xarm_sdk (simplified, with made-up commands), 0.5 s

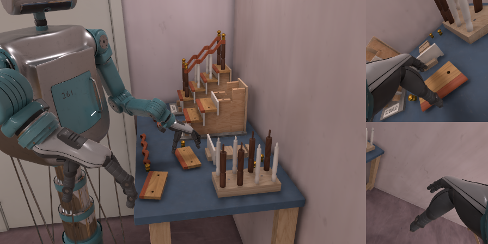R 548 -459 1257, 5 2 -100, 96 26 6, 96, tips 15 -12 123, 21 106 124, 4 106 125. L 404 270 934, 3 3 -100, -77 -64 -4, 95, tips 15 8 124, 21 -102 125, 4 -102 126. Base. Camera 863 -806 1597, -36 83 -42, 92 38 -4
right.set_servo_cartesian([547.8, -459.4, 1257.4, 176.6, -0.6, 104.9])
right.set_gripper_position(850)
right.move_thumb(15.0, -12.0, 123.1)
right.move_index(21.2, 105.6, 124.3)
right.move_middle(4.0, 106.3, 125.3)
left.set_servo_cartesian([403.8, 270.4, 933.6, -177.6, 0.0, -50.4])
left.set_gripper_position(842)
left.move_thumb(14.8, 8.3, 124.2)
left.move_index(20.7, -101.8, 125.5)
left.move_middle(4.0, -101.7, 125.7)
base.move(0.0, 0.0, 0.0)

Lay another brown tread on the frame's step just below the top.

left.set_servo_cartesian([404.3, 270.8, 908.2, -178.0, -0.2, -50.4])
left.set_gripper_position(839)
left.move_thumb(14.9, 8.4, 124.4)
left.move_index(20.6, -101.8, 125.8)
left.move_middle(4.1, -102.0, 125.7)
base.move(-0.1, 0.2, 0.0)
